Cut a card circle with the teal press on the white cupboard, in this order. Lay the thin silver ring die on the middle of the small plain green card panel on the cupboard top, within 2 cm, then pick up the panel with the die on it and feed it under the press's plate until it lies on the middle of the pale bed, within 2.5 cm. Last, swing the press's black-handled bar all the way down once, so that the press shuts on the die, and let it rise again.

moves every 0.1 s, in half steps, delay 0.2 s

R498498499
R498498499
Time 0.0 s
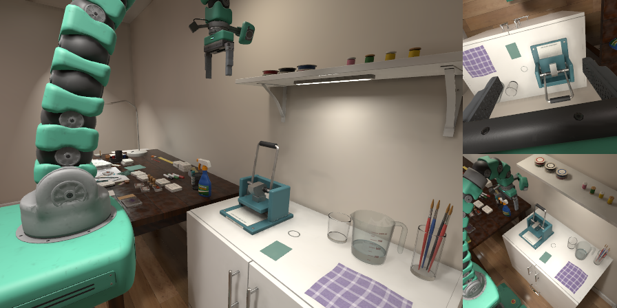C512 R489479453500600500439500579110e447419411

R500502500e500506500
R500510500e500514500
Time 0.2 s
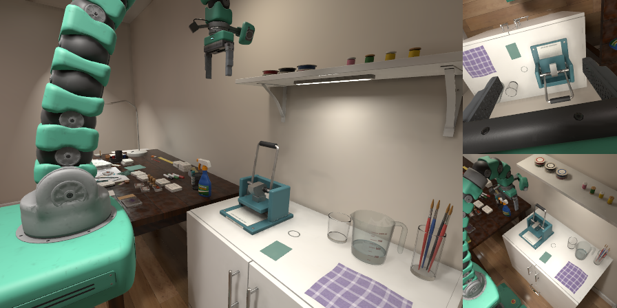C512 R489479453500600500439500579110e447419411

R500518500e500522500
R498524499e500528500
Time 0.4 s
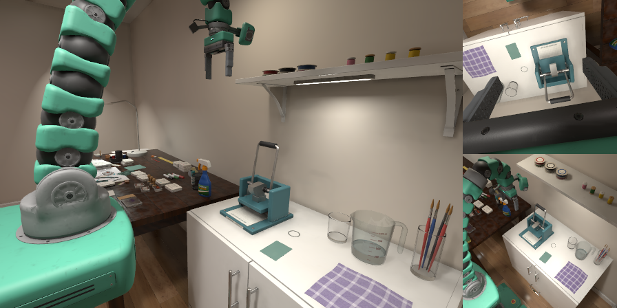C512 R489480453500600500439500579110e447419411

R498530499e500534500
R498536499e500540500
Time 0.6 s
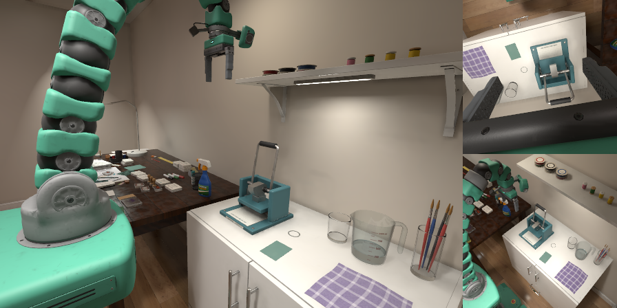C512 R489482453500600500439500579110e447422411

R500540500e500542500
R500546500e499542502
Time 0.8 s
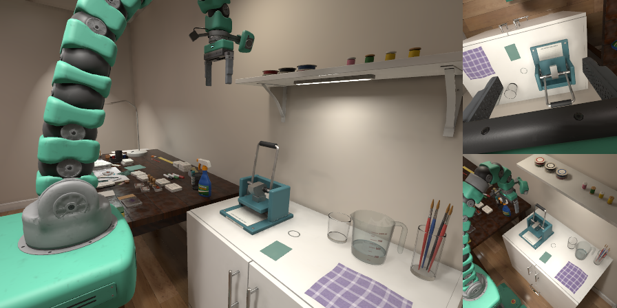C512 R489486453500600500439500579110e447425411

R500548500e497542501
R498544499e498542499
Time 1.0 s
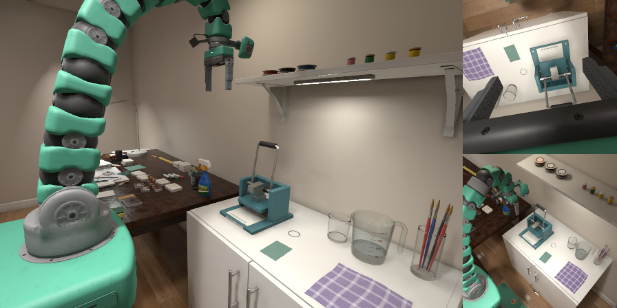C512 R489491453500600500439500579110e447430411

R498538499e498542499
R498540499e500542500
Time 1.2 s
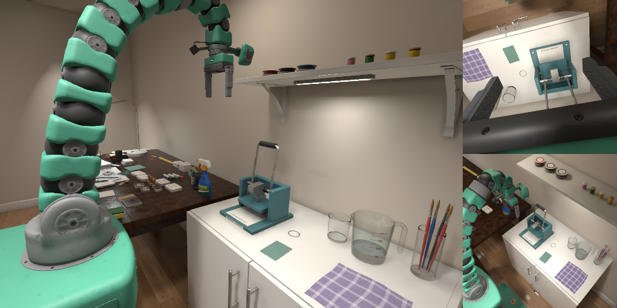C512 R489497453500600500439500579110e446434411

R498540499e500542500
R498540499e500542500
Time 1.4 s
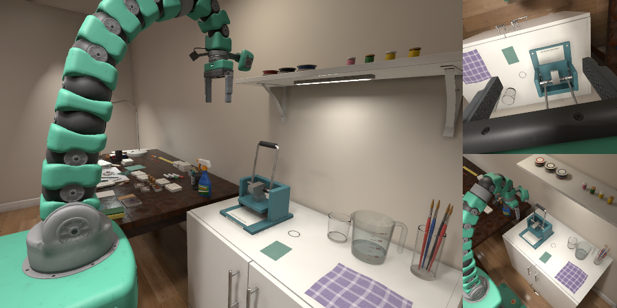C512 R489501453500600500439500579110e446439411

R500536500e500542500
R500540500e500542500
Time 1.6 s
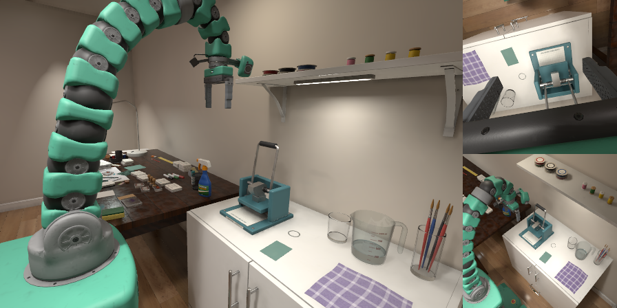C512 R489506453500600500439500579110e446443411

R500538500e500542500
R498536499e500540500
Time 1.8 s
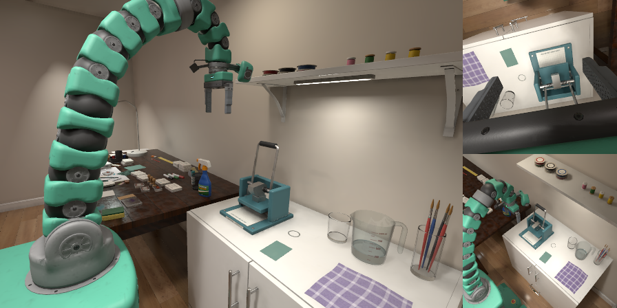C512 R489510453500600500439500579110e446448411

R498540499e498542499
R498540499e500542500
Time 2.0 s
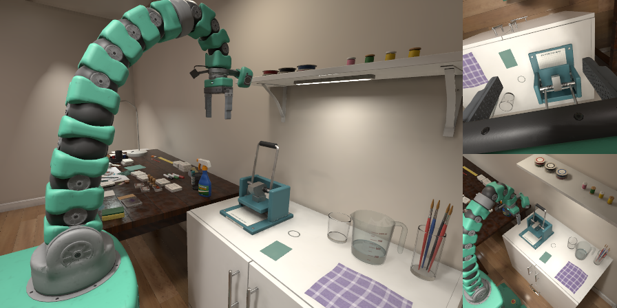C512 R489514453500600500439500579110e446452411

R498538499e500542500
R500540500e500542500
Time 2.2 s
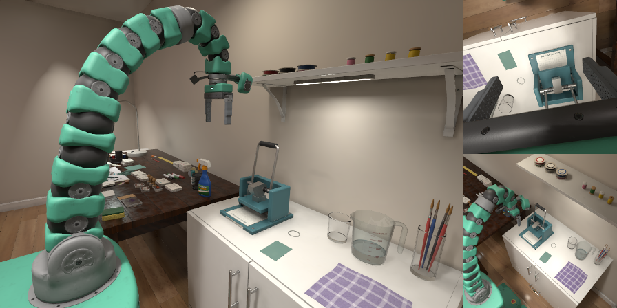C512 R489519453500600500439500579110e446456411

R500540500e500542500
R500538500e500542500
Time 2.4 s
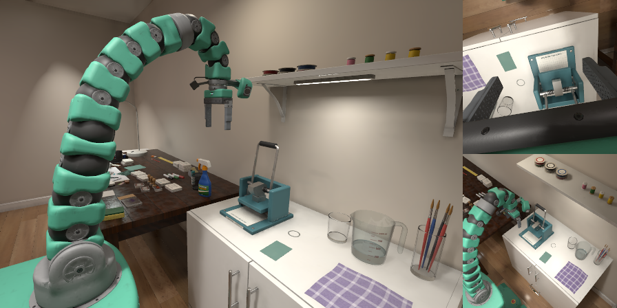C512 R489523453500600500439500579110e446461411

R498538499e500542500
R498538499e500542500
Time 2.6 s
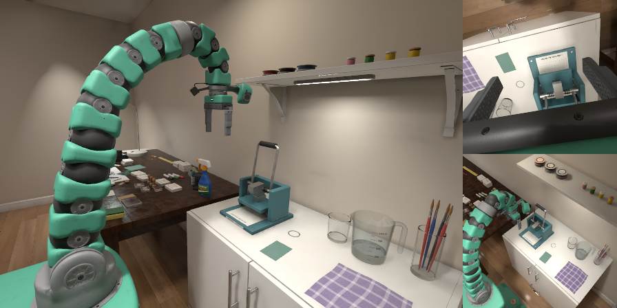C512 R489528453500600500439500579110e446466411

R498540499e500542500
R500540500e500542500
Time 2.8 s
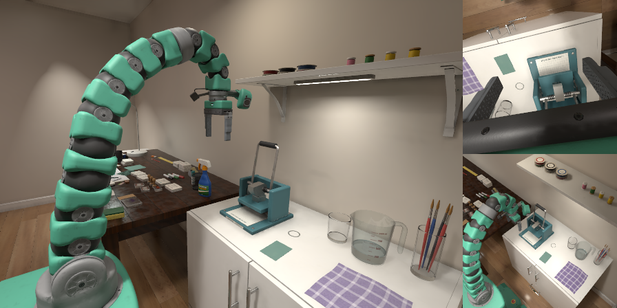C512 R489533453500600500439500579110e446470411

R500538500e500542500
R498540499e500542500
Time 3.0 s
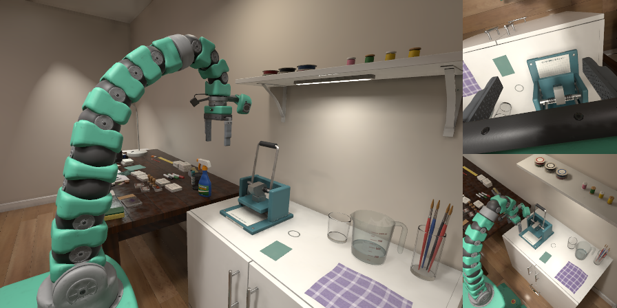C512 R489537453500600500439500579110e446475411

R498540499e500542500
R500540500e500542500
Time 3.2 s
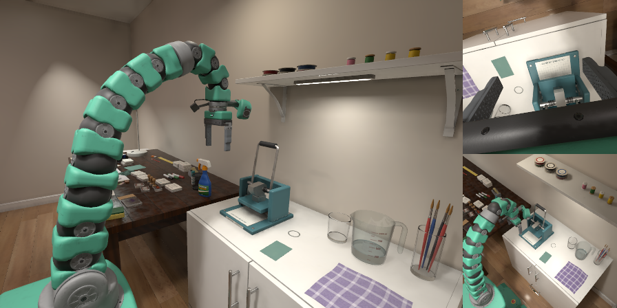C512 R489541453500600500439500579110e446479411

R500538500e500542500
R498538499e500542500
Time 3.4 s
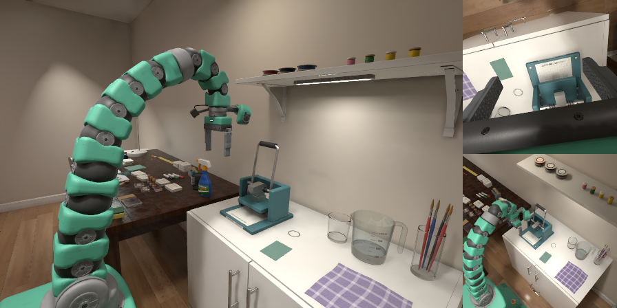C512 R489546453500600500439500579110e446484411

R498538499e500542500
R500538500e500542500
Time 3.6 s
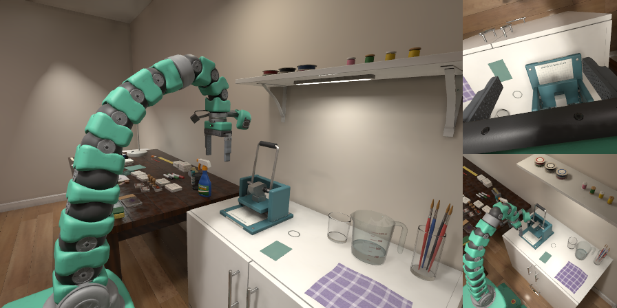C512 R489550453500600500439500579110e446488411

R500538500e500542500
R500540500e500542500
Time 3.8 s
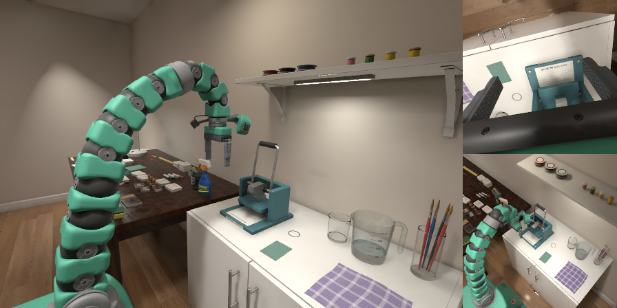C512 R489555453500600500439500579110e446493411

R498540499e500542500
R498540499e498542499
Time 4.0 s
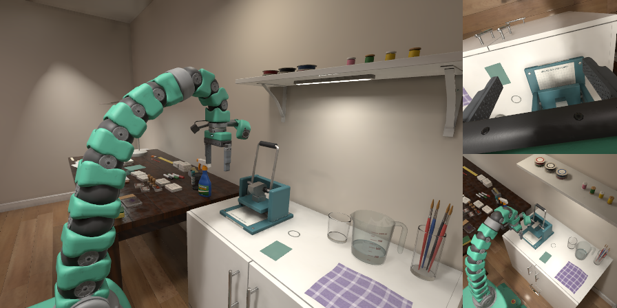C512 R489559453500600500439500579110e446497411

R498540499e500542500
R500540500e500542500
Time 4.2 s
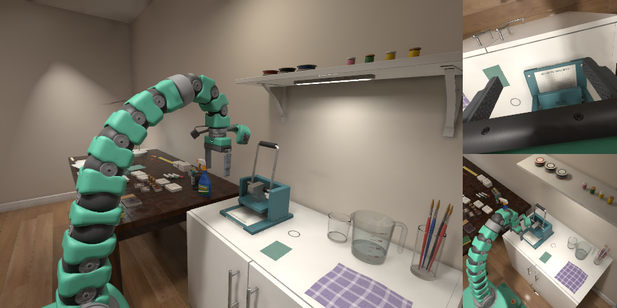C512 R489564453500600500439500579110e446501411

R500538500e500542500
R500536500e500542500
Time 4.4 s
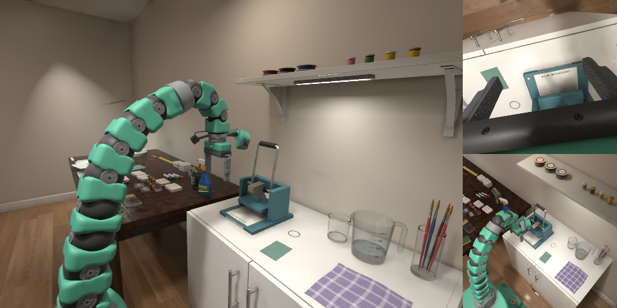C512 R489568453500600500439500579110e446506411

R500530500e500540500
R500524500e500538500
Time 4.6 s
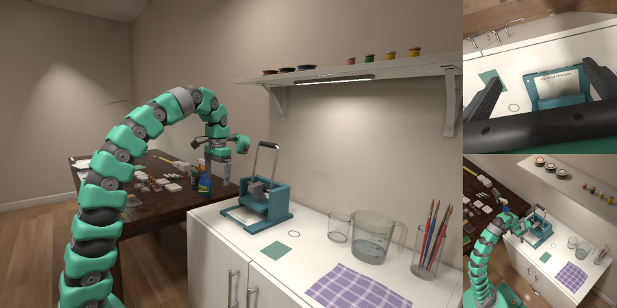C512 R489573453500600500439500579110e446510411

R498518499e500528500
R498512499e500516500
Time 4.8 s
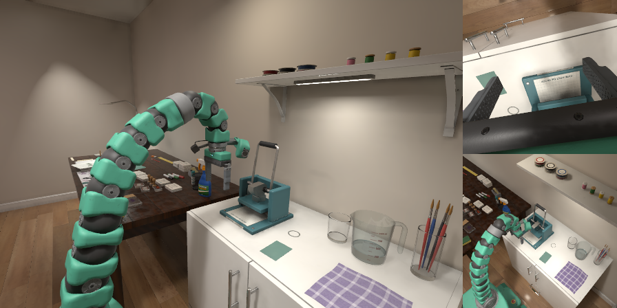C512 R489576453500600500439500579110e446515411

R499506497
hold
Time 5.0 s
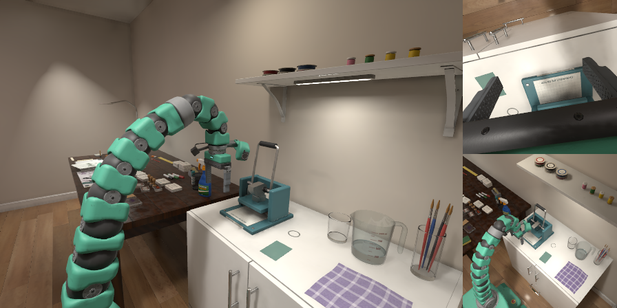C512 R489578453500600500439500579110e446518411

R500500500
hold
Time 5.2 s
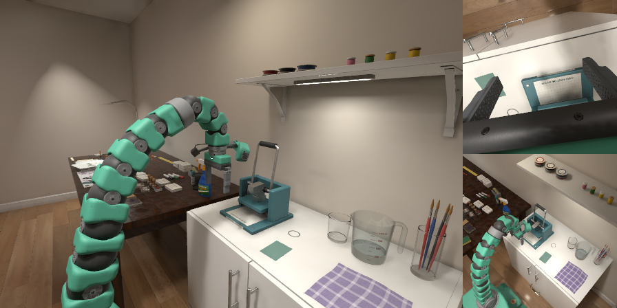C512 R489579453500600500439500579110e447519411

hold
R501498498500500500489
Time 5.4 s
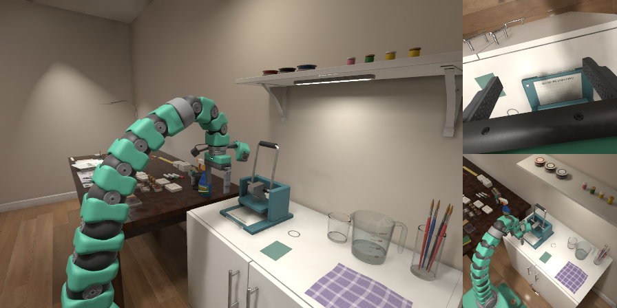C512 R489579453500600500439500579110e447519411

R519504494502502497500
R542510485503504495466
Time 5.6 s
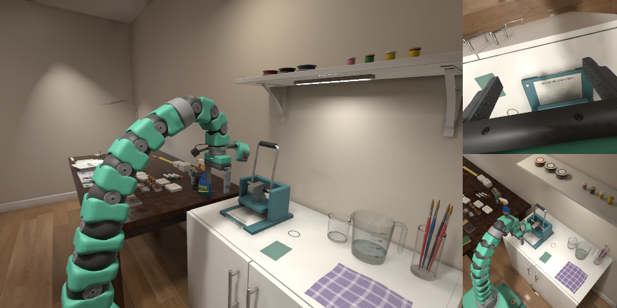C512 R489579453500600500439500579110e447519411

R569516477506508492500
R591522470508510488476
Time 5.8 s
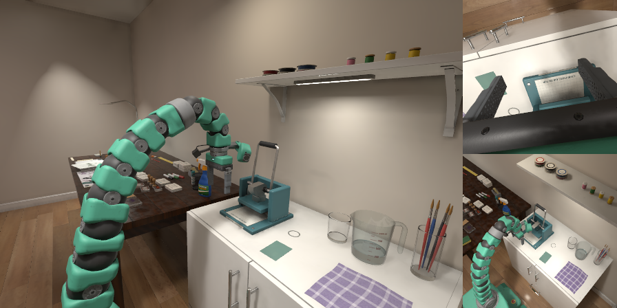C512 R492580452502600501440500580085e447519411

R603526466509510487500
R609530468507510486479
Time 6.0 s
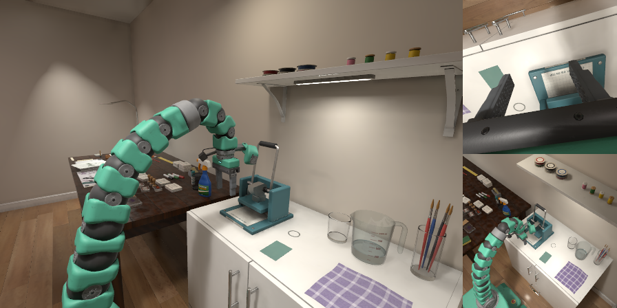C512 R500582450505600503443500582062e450520409

R609536475506510487500
R609542483506510487484
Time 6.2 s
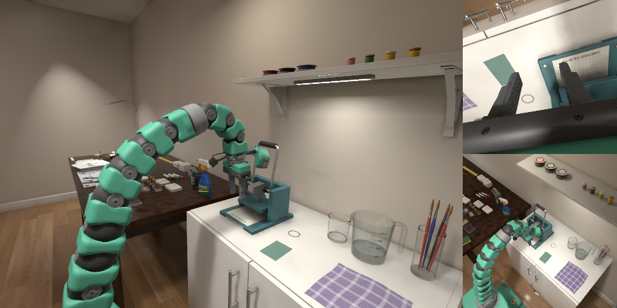C512 R511584446509599506446500584038e455521407

R609546490508508488500
R605548499505508489492
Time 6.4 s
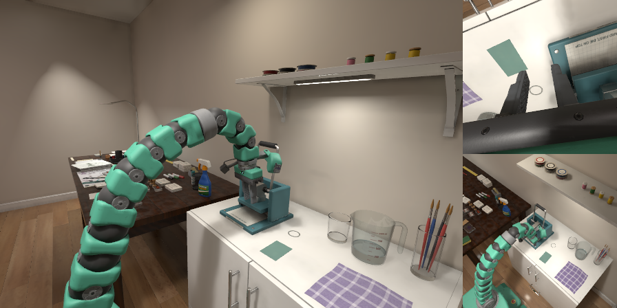C512 R523588444513599508449500586018e462523406

R603556510504506491500
R599560522504506491495
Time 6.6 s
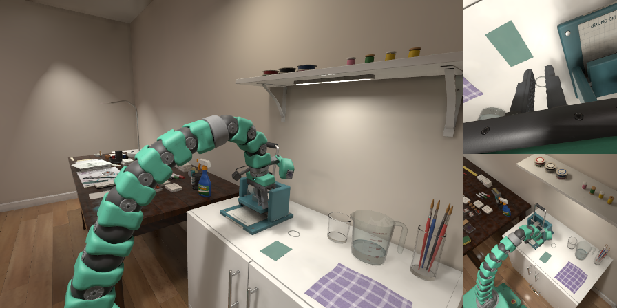C512 R534593443517598510451500587005e469527405

R593562530505504493500
R587566540503502495500
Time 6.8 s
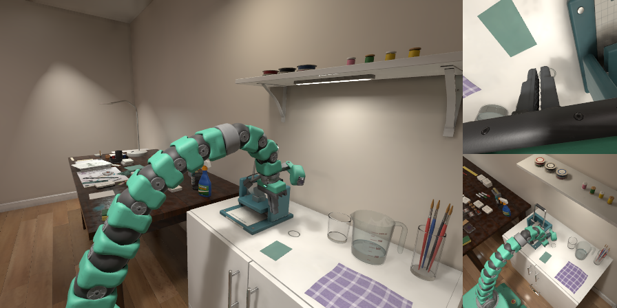C512 R545599445520597510453500588000e477532407

R579566544
R570558546
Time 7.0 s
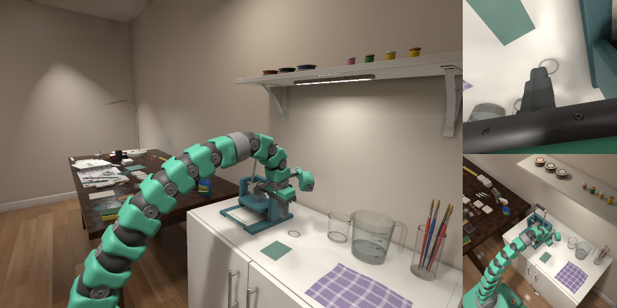C512 R555606448522597511454500589000e486538410

R553548536
R534532525
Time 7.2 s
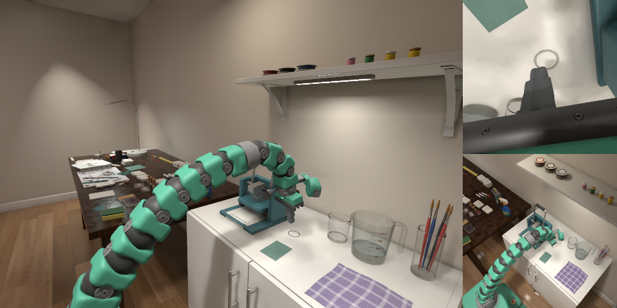C512 R563613453522597511454500589000e494546415

R515514513
R504504505
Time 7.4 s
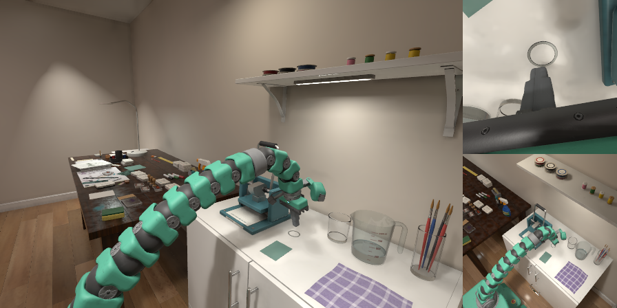C512 R568618457522597511454500589000e500553419

hold
hold
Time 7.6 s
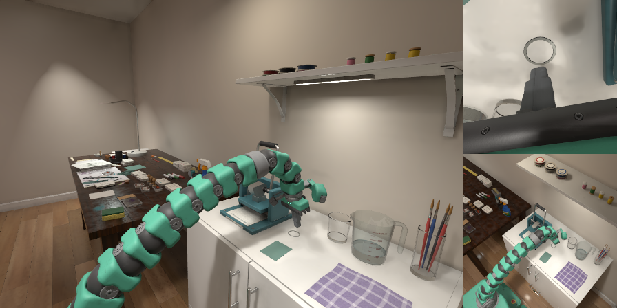C512 R570619458523597512454500589000e502555420

hold
hold
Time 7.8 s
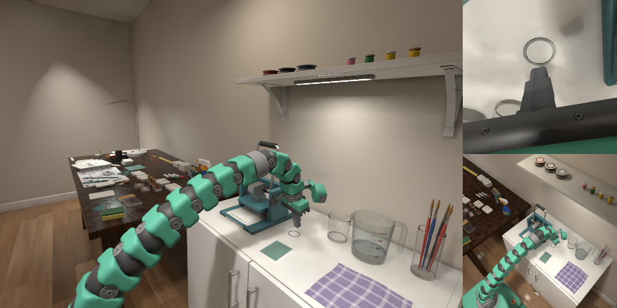C512 R569619458523597512454500589000e502555420

R500496500
R500494500
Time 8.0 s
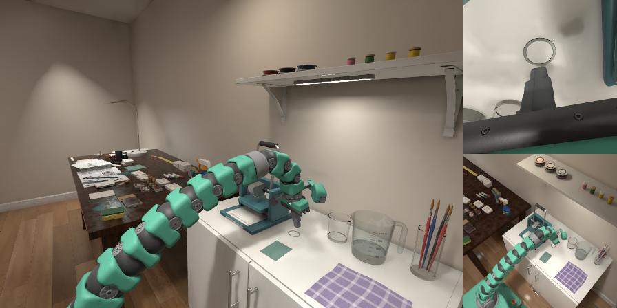C512 R569619458523597512454500589000e502555420

hold
hold
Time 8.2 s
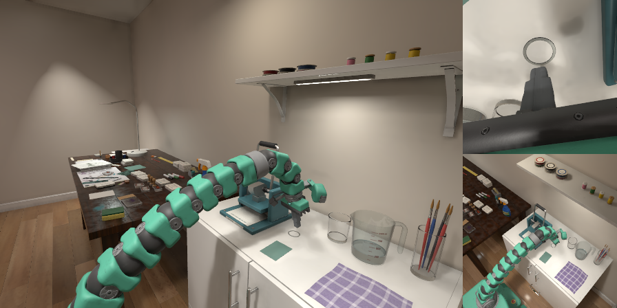C512 R570619458523597512454500589000e502555420

R498498499
hold
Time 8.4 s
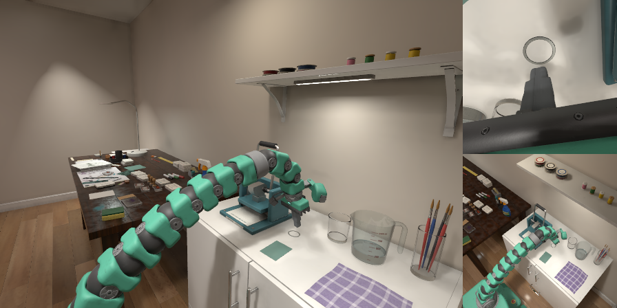C512 R570619458523597512454500589000e502555420

R496506499
R488522499
